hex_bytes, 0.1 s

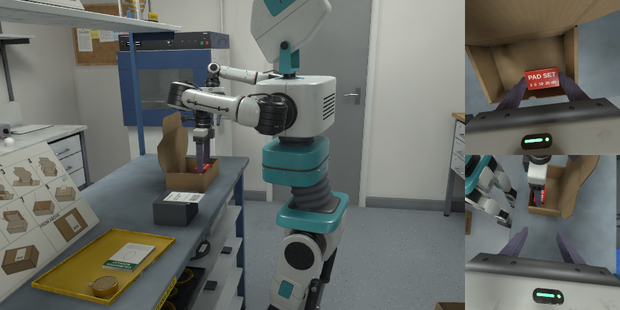R -117 314 1732, -10 88 -46, -98 0 22, 76. L -133 460 1523, -4 100 0, 22 1 98, 85. Base. Camera 1400, -1 26 96, 100 3 0

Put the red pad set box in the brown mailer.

8008008008008008006728068008857F97DB7FF5CA800800800
